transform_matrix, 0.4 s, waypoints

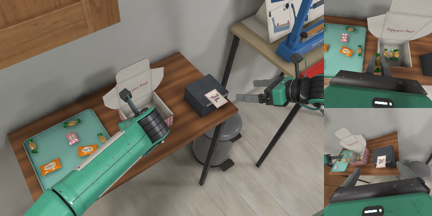R 508 -280 979, 78 34 -53, 22 -93 -28, 110. L 641 73 932, 63 -6 -77, -11 -99 -2, 17. Base. Camera 206 261 1651, 48 -33 -81, -56 -83 0
right matrix: 0.591 0.220 0.776 0.508 -0.101 -0.934 0.342 -0.280 0.801 -0.280 -0.530 0.979; gripper: 0.110
left matrix: 0.768 -0.113 0.630 0.641 -0.099 -0.993 -0.057 0.073 0.632 -0.018 -0.774 0.932; gripper: 0.017
base: 0.000 0.000 0.000

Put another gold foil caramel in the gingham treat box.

right matrix: 0.591 0.221 0.776 0.508 -0.101 -0.934 0.343 -0.280 0.801 -0.281 -0.529 0.980
left matrix: 0.825 -0.153 0.544 0.692 -0.135 -0.988 -0.072 0.024 0.549 -0.014 -0.836 0.890; gripper: 0.014
